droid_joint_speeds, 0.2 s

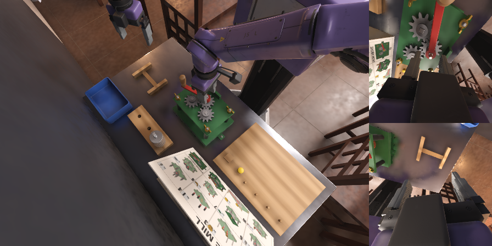R joints 131 55 59 101 -31 -110 42, 496 -276 265, 0 0 -100, 55 -83 0, 94. L joints 139 8 50 106 -23 -73 13, 412 23 181, -3 8 -100, -96 -29 0, 44. Torso joints 780. Base. Camera 633 249 736, -16 -32 -93, -80 59 -6

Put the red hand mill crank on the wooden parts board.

[0.01, 0.03, 0.00, 0.01, 0.00, 0.00, 0.00, 0.00, -0.08, -0.07, -0.05, 0.02, -0.11, 0.15, 0.01, 0.53, 0.000, 0.000, 0.000, 0.00]
